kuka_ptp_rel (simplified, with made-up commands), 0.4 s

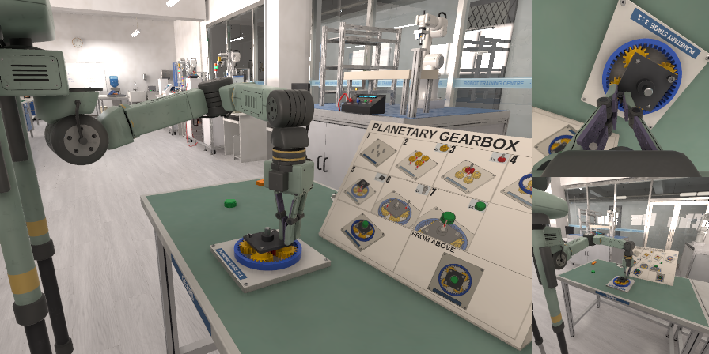R joints -11 103 89 107 77 87 -122, 574 -333 61, 0 -1 -100, -44 90 0, 8. Torso joints 618. Base. Camera 233 -858 354, 47 84 -27, 87 -49 0

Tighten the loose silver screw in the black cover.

PTP_REL {A1 0.98, A2 -2.92, A3 -1.96, A4 -0.92, A5 2.04, A6 3.06, A7 39.39}
GRIP(0.0)
